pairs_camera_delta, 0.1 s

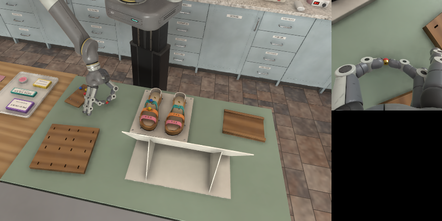R -298 -41 1108, 20 88 44, -72 44 -54, 10, tips 0 -20 157, 30 111 168, 0 14 159, -30 106 172. Base. Camera 847, 6 -66 -75

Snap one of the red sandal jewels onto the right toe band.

position x=-1 y=+7 z=+8 rotation rx=+0.3 ry=+0.0 rz=+0.0 grip=-10 thumb thumb_x=+0 thumb_y=+5 thumb_z=-2 index index_x=+0 index_y=-1 index_z=+0 middle middle_x=+0 middle_y=-6 middle_z=-3 ring ring_x=+0 ring_y=+0 ring_z=+0 | base forward=+0 left=+0 turn_left=+0.0
